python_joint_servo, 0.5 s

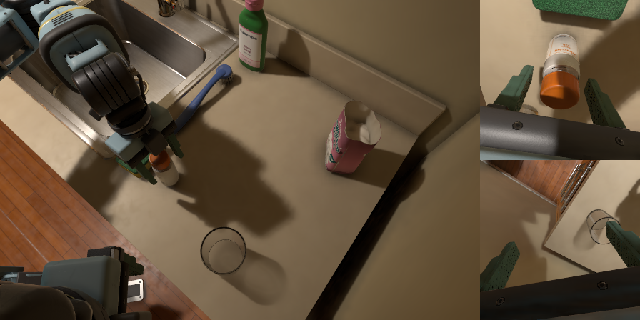R joints 144 16 -90 91 -60 97 -103, 431 -24 268, 0 0 -100, 0 100 0, 110. L joints 101 67 -71 128 87 -85 16, 421 260 77, 17 -18 -97, 71 71 0, 66. Torso joints 432. Camera 547 -14 611, 5 45 -89, 99 -11 0
right.servo_j([2.517, 0.276, -1.570, 1.592, -1.055, 1.699, -1.790])
right.gripper.move(0.110)
left.servo_j([1.761, 1.168, -1.235, 2.242, 1.516, -1.485, 0.271])
left.gripper.move(0.066)
torso.move(0.432)

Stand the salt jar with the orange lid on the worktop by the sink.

left.servo_j([1.693, 1.171, -1.266, 2.241, 1.440, -1.425, 0.265])
